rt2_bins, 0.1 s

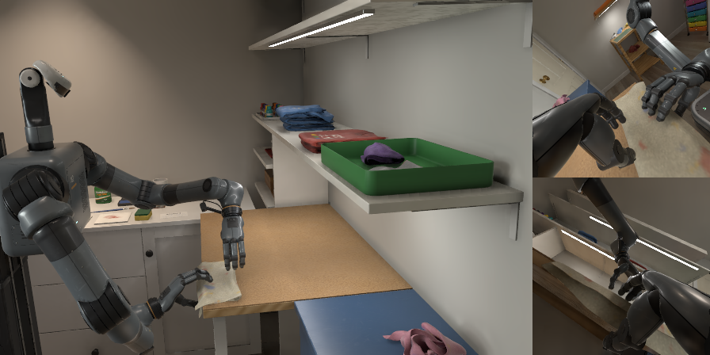R 439 47 813, 92 24 -31, 30 8 95, 72, tips 17 3 124, 28 91 125, 6 91 124, -17 91 121. L 530 62 888, 0 -1 -100, 3 100 -1, 46, tips 17 -15 124, 26 -78 125, 6 -78 124, -15 -78 121. Base. Camera 420 -1340 1463, 16 96 -22, 98 -17 -4

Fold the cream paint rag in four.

0 129 127 127 128 128 128 64 128 128 128 128 128 128 128 128 128 128 128 128 128 128 128 128 128 128 133 128 128 128 128 128 128 128 128 128 128 128 128 128 128 128
